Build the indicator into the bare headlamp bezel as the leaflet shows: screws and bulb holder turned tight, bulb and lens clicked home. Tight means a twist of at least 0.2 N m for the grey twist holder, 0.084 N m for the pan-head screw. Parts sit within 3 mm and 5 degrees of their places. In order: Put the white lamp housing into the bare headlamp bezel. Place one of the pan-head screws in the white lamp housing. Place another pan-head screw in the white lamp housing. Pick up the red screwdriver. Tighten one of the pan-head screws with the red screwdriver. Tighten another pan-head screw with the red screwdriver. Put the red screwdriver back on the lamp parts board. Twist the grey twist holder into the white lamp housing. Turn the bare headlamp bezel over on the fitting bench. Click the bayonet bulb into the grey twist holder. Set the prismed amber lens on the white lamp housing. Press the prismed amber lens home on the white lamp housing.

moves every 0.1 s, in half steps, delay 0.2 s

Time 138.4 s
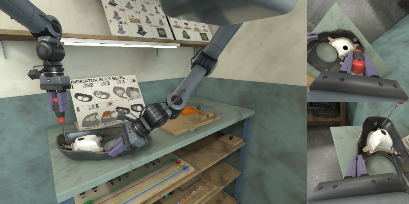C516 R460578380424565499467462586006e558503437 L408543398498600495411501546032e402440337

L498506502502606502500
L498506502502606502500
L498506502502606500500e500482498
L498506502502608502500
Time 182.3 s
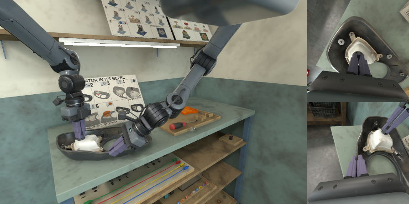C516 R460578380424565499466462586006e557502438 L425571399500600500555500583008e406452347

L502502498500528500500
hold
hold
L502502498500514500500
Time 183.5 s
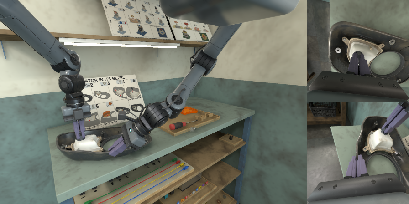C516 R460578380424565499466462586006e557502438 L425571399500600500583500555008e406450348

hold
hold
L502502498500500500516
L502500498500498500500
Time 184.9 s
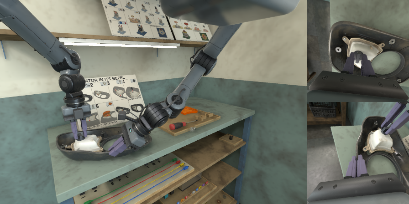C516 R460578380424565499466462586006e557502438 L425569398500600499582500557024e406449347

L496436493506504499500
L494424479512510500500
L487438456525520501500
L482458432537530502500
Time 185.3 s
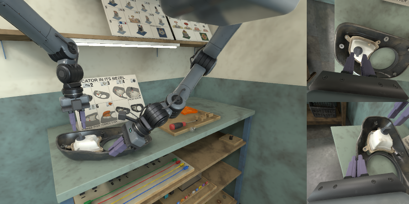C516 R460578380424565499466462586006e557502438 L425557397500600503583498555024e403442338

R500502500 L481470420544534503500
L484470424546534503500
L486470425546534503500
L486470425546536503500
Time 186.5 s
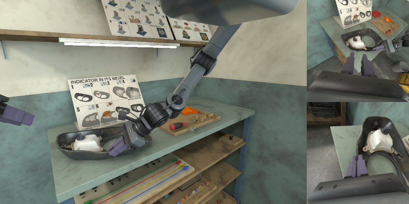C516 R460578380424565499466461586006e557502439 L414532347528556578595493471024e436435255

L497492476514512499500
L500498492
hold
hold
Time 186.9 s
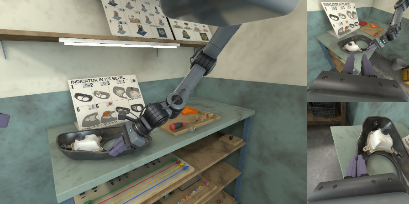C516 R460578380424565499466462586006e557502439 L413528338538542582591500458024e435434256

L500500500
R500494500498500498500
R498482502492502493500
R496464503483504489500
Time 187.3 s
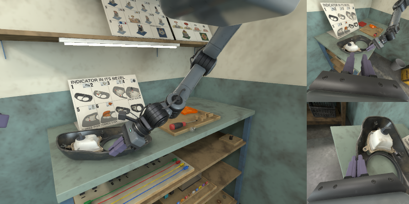C516 R460578380424565499466462586006e558502439 L413528338538542582591499458024e435434256

R495448505477506486500
R495438507472506485500
R493438508470506486500
R493440508470504486500
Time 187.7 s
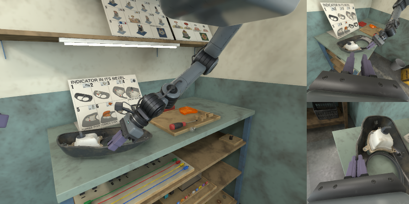C516 R460570381431572491466479592006e562500444 L413528338538542582591499458024e435434256

R493442506470504486500
R493444506470506486500 L503500504498498498503
R491448506470506486500 L506500509494494491500
R491450506471506488500 L511498522487486478500
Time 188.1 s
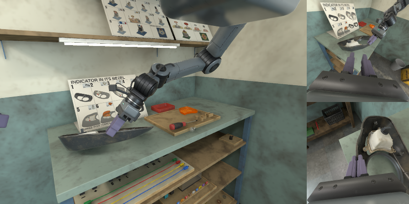C516 R459557382440576475469506595006e563500445 L413528338538542582591499458024e435434256

R491454506471506488500 L518496535481478465500
R493456506471504488500 L525496544476472454500e513514493
R493460506471504488500 L529496549471468449500e514520491
R493460506469506488500 L529494553470466445500
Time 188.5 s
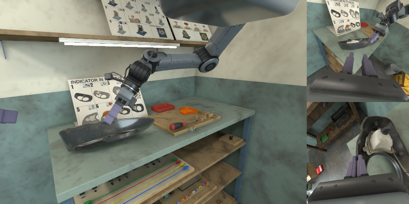C516 R458548384448576460476532592006e560497447 L417528344537544582593476471027e437436255

R493462508469506488500 L531494553470466443500
R492456510471506488500 L531494553468466445500
R492446510471508490500 L531494553468466445500
R495436517472516494500e513504503 L531494553468466443500e479502517
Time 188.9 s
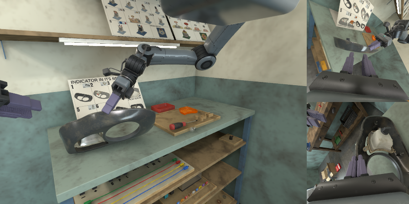C516 R457539385455569444485556581006e558495447 L423527355535547581577436504027e437440255

R503432532477528497500 L531494553470466443500e465490526
R507432543483538497500 L531494553470466445500e458480533
R508430549486542501500 L534494554468464445500e455484538
R509430553488544502500 L532494555468464443500e456488542
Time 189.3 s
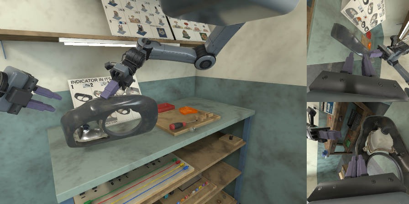C516 R456526390449561439501572570006e564496449 L430526367536551578539416537027e431439260

R511434553488544500500 L533494552470466443500e460500541
R511430553488544500500 L533494552470466443500
R511432553488544502500 L531494553468464443500
R513432554488544502500 L532492555468466445500
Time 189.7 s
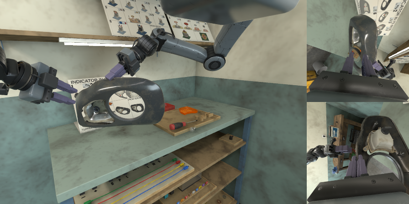C516 R459511402431556454524578558006e575497451 L438524379538553576490421561027e421438269

R513434554488544500500 L534492554470466445500
R510442547490538500500 L531494553470464443500
R507458533494526501500 L531494553468466443500
R506476517496514501500 L531492551471468447500
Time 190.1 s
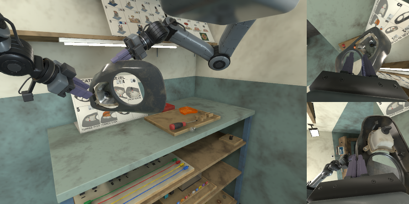C516 R461496414419553475541582540006e580496453 L445522391541554574444451567027e414439280

R502490508 L528492547473468450500
L522494536477474460500
R500498498500500502500 L514496526484484473500
L509498514491492486500
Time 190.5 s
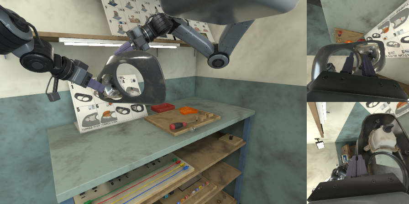C516 R462492417417552482545583533006e580495454 L451521402545552573418492556027e408441291

L505500505497496495500
L500500500
hold
hold
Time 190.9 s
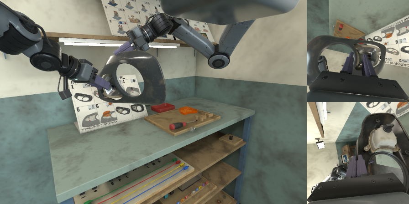C516 R462492417416552482544583533005e580495454 L453521405545552572414504551027e407441293

hold
L506500509
L514498519502500498500
R500498502 L521498530501498496500
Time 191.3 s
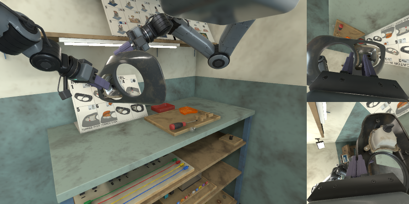C516 R462492417416552482544583533005e580495454 L453521405545552572414504551027e407441293

L524498536
L523498534502498498500
L519498531502498498500
L513498522
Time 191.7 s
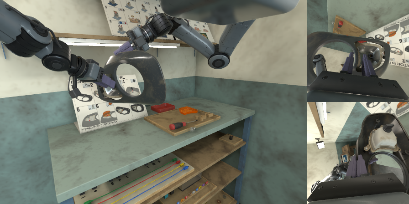C516 R462492417416552482544583533005e580495454 L458520412546550573414505550027e405444301

L510498516500500498500
L507500513
L506500511
hold
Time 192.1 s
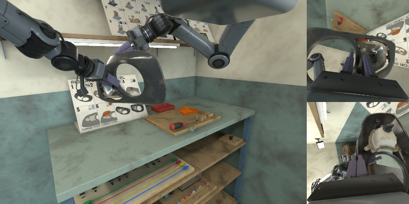C516 R462492417416552482544583533005e580495454 L461520416546550573414507550027e404445306

L500498502
L500498500500500500473
hold
hold
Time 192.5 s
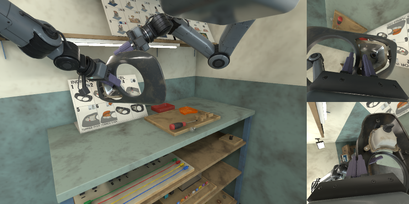C516 R462492417416552482544583533005e580495454 L461520417546550574414507550027e404445307

hold
hold
hold
hold
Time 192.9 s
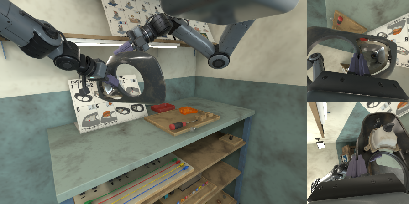C516 R462492417416552482544583533005e580495454 L461520417546550574414506550005e404445307

hold
R500500500500500500520
hold
hold
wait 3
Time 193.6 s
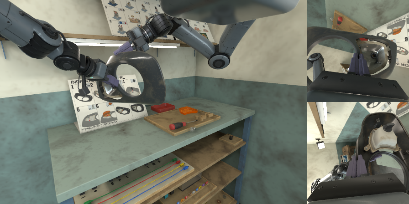C516 R462492417416551482544583533011e580495454 L461520417546550573413506550005e404445307

hold
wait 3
R503496505
R508488517
R515480532
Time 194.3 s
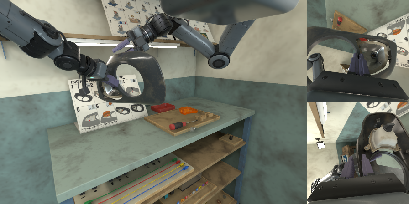C516 R463492418416552482544583533025e580495454 L461520417546550573413506550005e404445307

R522472547
R522468547
R516474538
R509484523e503490514
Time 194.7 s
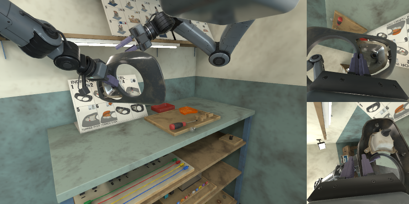C516 R466487425416552483544583533025e584490459 L461520417546550573413506550005e404445307

R504494509e497498507
Re498498502
hold
hold
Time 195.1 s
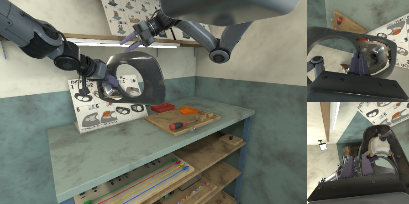C516 R468484429416552482544583533025e585488461 L461520417546550573413507550005e404445306

R513514501501498496527 L500504500501504506500
R529528504504496489500 L500508502503510516500
R550548506507496482500 L501514504505518525500
R567566507509494476500e548478515 L500520502505524534500
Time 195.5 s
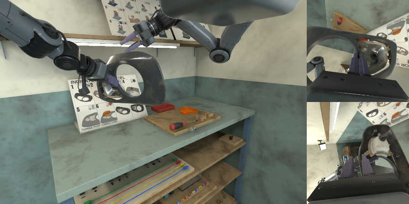C516 R470486429418554482546582535025e587488462 L461521417546552572414503552005e403445308

R577576506511492473500e557462521 L502522502506526538500
R582578510510492471500e559452527 L501522504506526540500
R584578509510492471500e550462516 L500524502506526538500e495490536
R582576510510492471500e545466511 L500522502506528538500
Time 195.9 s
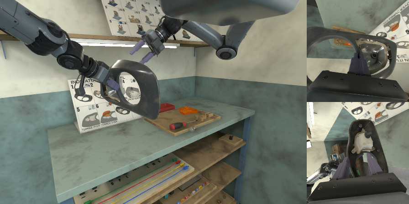C516 R485501431429569483558570543052e599481466 L461526418543561566428479566005e402444314

R581578508510492471500e541466510 L500520502506528538500
R582576512510492471500e537468509 L500522502504526540500
R584576509510492471500e532474506 L500522502506526540500
R584574511510492471500e527480501 L498522500506526538500e500514520
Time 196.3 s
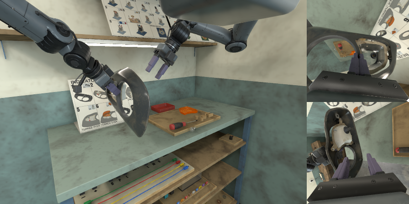C516 R503518433447583485568552551052e608474468 L461531418536571560453458578005e401442323

R584576511508494472500e523480501 L498522498506526538500e501518516
R584576511509494474500e520486498 L499522496506526540500
R582574512511492473500e516488501 L499520494506526540500
R584572511508492472500e510490500 L496520493506526538500
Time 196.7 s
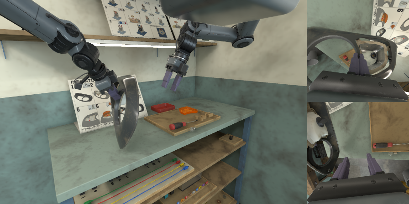C516 R524537436469594490575531559052e614469468 L461537418523579557490444582005e402444328

R582572513508492472500e509500496 L496520491506526538500e504520507
R582572512511492473500e509510492 L498522488506526540500e504530501
R575572509509494476500 L499522486506526540500
R563570507506496480500 L499522486508526539500e504528497
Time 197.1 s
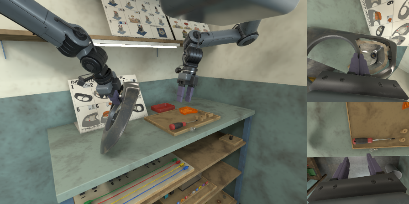C516 R540551439487599495575513565052e617469467 L461542417512582556520442579005e403448332

R538568506505496487500 L497520486508526539500e505536487
R519564502 L498520482508526539500e506538478
R504552501 L497520484508526539500e508540480
R500538502 L499522484508526539500e510544480
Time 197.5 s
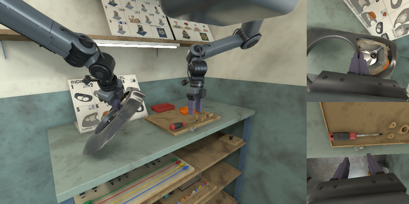C516 R551566440500600500574500568052e618474464 L460547413498580560552450569005e404455330

R500520500500500500500 L499520484508526539500e514548479
L497520484506524540500e518552480
L497528486507522535500e522556489
L500538490506520527500e525556495
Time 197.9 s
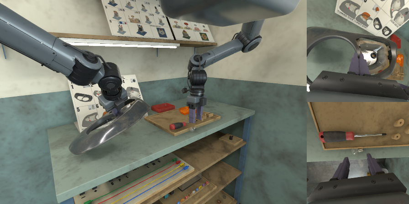C516 R552573440500600500574500568052e617476463 L460552409486574566580470551005e407466326

L501548494504512518500e526554488
R498500500 L500550498504504507500e523546491
L500546498
L500534500
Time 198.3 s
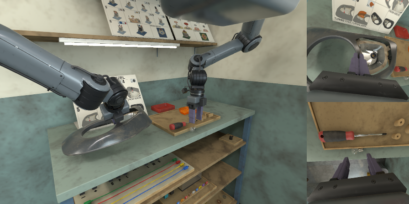C516 R552573440500600500574500568052e617476463 L460561408482570569588481543005e412477325

L500518502
hold
hold
hold
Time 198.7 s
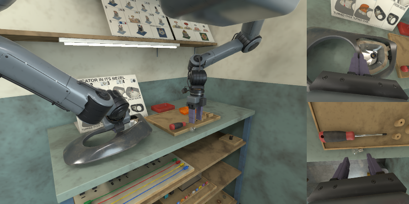C516 R552573440500600500574500568052e617476463 L460568408482570569588480543005e414480326

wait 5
L498496500
hold
hold
hold
